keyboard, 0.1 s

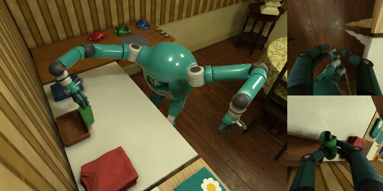R -329 760 688, 45 86 -26, 74 -52 -43, 5, tips 0 -17 146, 12 5 147, -12 6 147. L 434 856 585, -1 100 1, -91 -1 -42, 30, tips 0 24 146, 12 -23 146, -12 -23 147. Base. Camera 958, 0 71 71, 100 1 0

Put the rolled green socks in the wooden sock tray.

R> a12 s1 k1 e3 l1 x5
